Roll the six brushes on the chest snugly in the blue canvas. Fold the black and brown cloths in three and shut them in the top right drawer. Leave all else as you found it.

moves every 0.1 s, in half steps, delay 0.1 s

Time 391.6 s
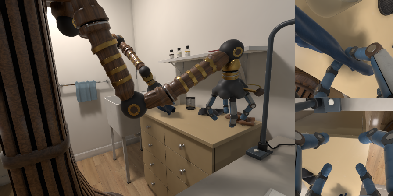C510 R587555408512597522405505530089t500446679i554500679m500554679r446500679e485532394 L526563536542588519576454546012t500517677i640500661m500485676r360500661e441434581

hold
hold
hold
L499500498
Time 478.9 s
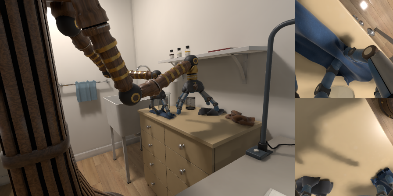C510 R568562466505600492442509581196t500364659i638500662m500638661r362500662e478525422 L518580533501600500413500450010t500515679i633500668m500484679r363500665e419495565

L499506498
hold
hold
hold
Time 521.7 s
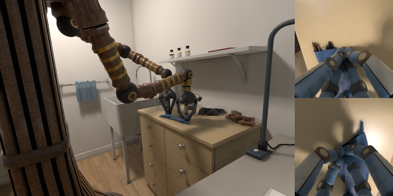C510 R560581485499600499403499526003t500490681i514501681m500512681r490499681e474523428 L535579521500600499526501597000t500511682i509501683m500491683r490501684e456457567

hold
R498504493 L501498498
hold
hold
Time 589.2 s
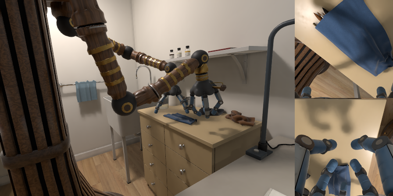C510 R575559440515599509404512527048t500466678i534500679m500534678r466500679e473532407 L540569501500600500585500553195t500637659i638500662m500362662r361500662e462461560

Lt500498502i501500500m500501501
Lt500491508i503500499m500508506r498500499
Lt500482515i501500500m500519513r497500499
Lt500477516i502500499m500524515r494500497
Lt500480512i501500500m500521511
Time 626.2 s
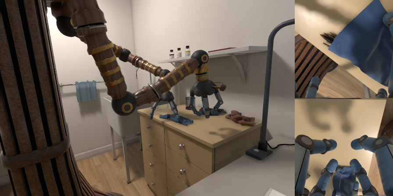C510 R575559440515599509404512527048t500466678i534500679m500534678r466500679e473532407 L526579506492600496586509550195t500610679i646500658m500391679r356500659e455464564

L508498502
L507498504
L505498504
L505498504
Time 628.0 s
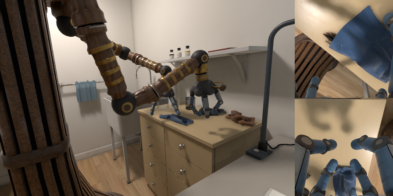C510 R575559440515599509404512527048t500466678i534500679m500534678r466500679e473532407 L526570508493600496586508550195t500610679i646500658m500391679r356500659e455459567

hold
L498494499
hold
hold
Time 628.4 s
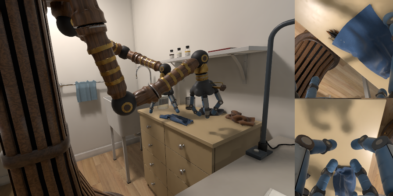C510 R575559440515599509404512527048t500466678i534500679m500534678r466500679e473532407 L526569508492600496586509550195t500610679i646500658m500391679r356500659e454458568

hold
Li495500504r503500502
Li484500512r514500510
Li472500517r524500515
Li470500516r521500512
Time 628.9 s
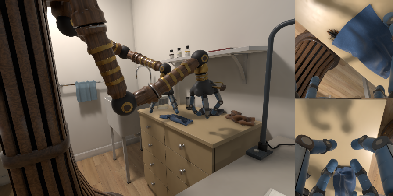C510 R575559440515599509404512527048t500466678i534500679m500534678r466500679e473532407 L526569508492600496586509550195t500610679i625500672m500391679r375500674e454458568

Li479500510r520500508
hold
Li496500502r506500502
hold
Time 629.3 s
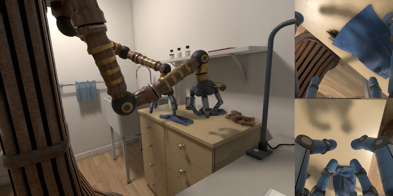C510 R575559440515599509404512527048t500466678i534500679m500534678r466500679e473532407 L526569508492600496586509550195t500610679i610500679m500391679r390500679e454458568

Rt500502500i498500500m500498500r503500500 Lt500497500i496500500m500503500r503500500
R498500501t500507500i492500500m500493500r508500500 Lt500495500i495500500m500505500r505500500
R497500503t500511500i488500500m500489500r512500500 Li495500500m500505500r505500500
R496500505t500511500i488500500m500489500r512500500 L498498499500498500500t500496500i495500500m500504500r505500500
R496500507t500508500m500492500r505500499 L498498499500496500500t500497500i495500500m500504500r504500500
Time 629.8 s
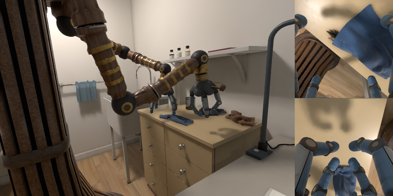C510 R575559441515599509404512527029t500476678i524500679m500525679r476500679e473532407 L526569508492600496586509551187t500604679i604500679m500397679r396500679e454458568

R495500509499500502500t500503499i494500497m500495498r506500497 L498498499500496500500t500497500i495500500m500504500r504500500
R497500510t500501500i498500500m500498500r503500500 L498498499501496498500t500497500i495500500m500504500r504500500
R497500512i499500500m500499500r500499500e503496520 L498498499501496498500t500497500i495500500m500504500r504500500
R494500513t500503499i496500498m500496498r503500498 L496498499500494500500t500497500i496500500m500504500r504500500e502496501
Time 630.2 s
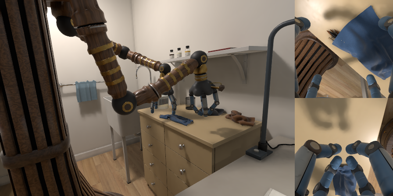C510 R574560444514599508404511527021t500480678i520500678m500520678r480500678e473531409 L526569508493600496584508554177t500599679i596500679m500403679r402500679e453459568

R494500515t500501500i499500500m500499500r501500500 L496496499500494500500t500497500i496500500m500504500r504500500
R494500513498500501500i499500500m500499500r501500500 L498496499500494500500t500497500i496500500m500504500r504500500
R494502515t500502499i496500499m500496499r504500499 L496498499500494500500t500497500i495500500m500504500r504500500
R493502517499500502500t500501501i500500501m500500501r500500501 L496498501500494500500t500496500i495500500m500504500r504500500
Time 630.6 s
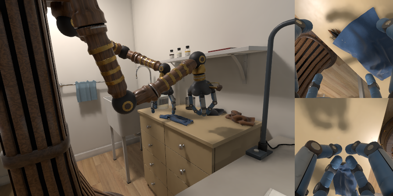C510 R573560447513599507404511526018t500481678i517500678m500518678r482500678e473531410 L526569508493600496581508557169t500596679i592500679m500407679r407500679e453458569

R492502519t500501500i499500500m500499500r501500500 L496498501502492499500t500496500i495500500m500504500r504500500
R492502519499500502500t500503499i496500498m500496498r504500498 L498498501502492499500t500496500i495500500m500504500r504500500
R494502521t500501500i499500500m501500500r500499500 L496498501500492500500t500497500i495500500m500504500r504500500
R494502521499500502500t500503499i496500498m500496498r503500498 L496498501500490500500t500497500i495500500m500504500r504500500
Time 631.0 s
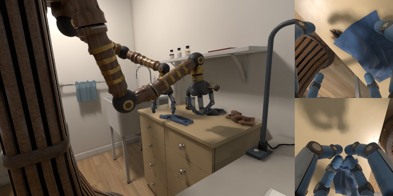C510 R572561452512599507404510526012t500484677i514500677m500515677r485500677e473530412 L525569509494600496578507562159t500591679i586500679m500412679r411500679e452458569

R491502522t500504498i494500497m500493497r506500497 L495498503501490498500t500496500i495500500m500504500r504500500
R491504522499500502500t500499501i503500502m500502502r498500502 L494498505502492499500t500496500i495500500m500504500r504500500
R491504522t500497502r496500503 L494498505502492501500t500496500i495500500m500505500r504500500
R492502521499500502500 L495496503500490500500t500496500i495500500m500505500r504500500
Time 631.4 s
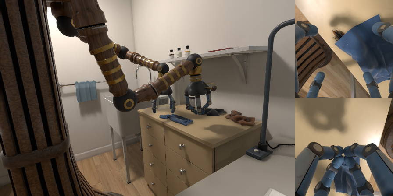C510 R570562457511599506404509526012t500484678i515500678m500516678r484500678e473529414 L524569510494600496573507568150t500586679i580500679m500416679r416500679e451459570

R492502521 L495496503501490498500t500496500i495500500m500505500r504500500
R491504522499500502500 L495498503501492498500t500496500i495500500m500505500r505500500
R493504523 L495498503502492501500t500496500i495500500m500505500r505500500
R494502521499500502500 L494498505502490501500t500496500i495500500m500505500r505500500
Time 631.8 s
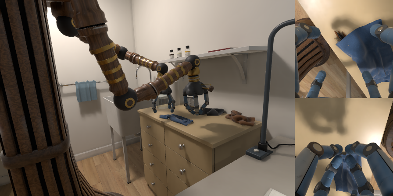C510 R569563463509599505404507526015t500482679i517500679m500517679r482500679e473529417 L523568511495600497568506573138t500580679i574500679m500423679r422500679e449459571

R492504521 L494498505500490500500t500496500i495500500m500505500r505500500
R492504521499500502500 L494498507500490500500t500496500i495500500m500505500r505500500
R491502522e501490523 L494498505502492499500t500496500i495500500m500505500r505500500
R491502522499500502500 L494498505502492499500t500496500i495500500m500505500r505500500
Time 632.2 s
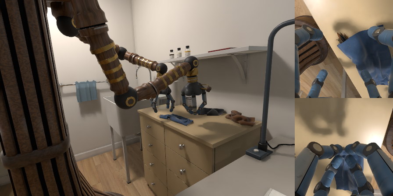C510 R567564468507600505404506526015t500482679i517500679m500517679r482500679e473527420 L522568512496600497562505578127t500575679i568500679m500429679r427500679e447459572

R490504520 L494498505500490500500t500495500i495500500m500505500r505500500
R491504518498500501500 L494498505500490500500t500495500i495500500m500505500r505500500
R492504521 L494500505502492499500t500495500i495500500m500505500r505500500
R491504522499500502500 L494500507502492499500t500495500i495500500m500505500r505500500
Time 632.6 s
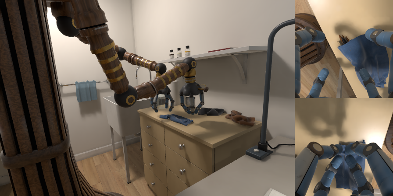C510 R565565472506600503404505526015t500482679i517500679m500517679r482500679e473526422 L522568514497600497557504582117t500570679i563500679m500434679r432500679e445460573

R491504522 L494498507500490500500t500495500i495500500m500505500r505500500
R491502522499500502500 L494498507500490500500t500495500i495500500m500505500r505500500
R491502522499500502500 L494498505500492500500t500495500i495500500m500505500r505500500e497496503
R491502522499500502500 L494498505502492499500t500495500i495500500m500505500r505500500
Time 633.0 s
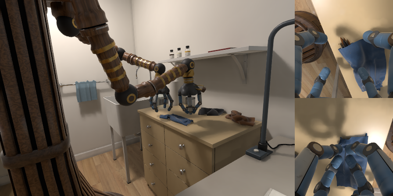C510 R563566478505600502404504526015t500482679i517500679m500517679r482500679e473525425 L520568516497600497551504586103t500563679i557500679m500440679r439500679e443460574

R491504522 L494498507502490499500t500495500i495500500m500505500r505500500
R491502524499500502500 L494498507500490500500t500495500i495500500m500505500r505500500
R489502524 L494498507500492500500t500495500i495500500m500505500r505500500
R491502524 L494498507502492501500t500495500i495500500m500505500r506500500
